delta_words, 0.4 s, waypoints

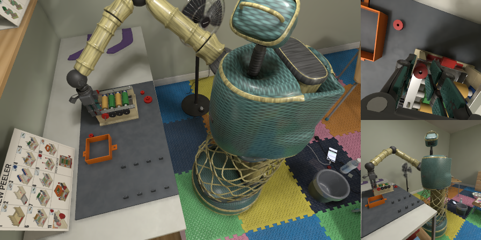R -500 881 724, 1 100 0, -24 0 97, 30. Base. Camera 1012, -3 81 59, 100 4 0

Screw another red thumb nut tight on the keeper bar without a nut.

R near 1 ccw 50 B500500500
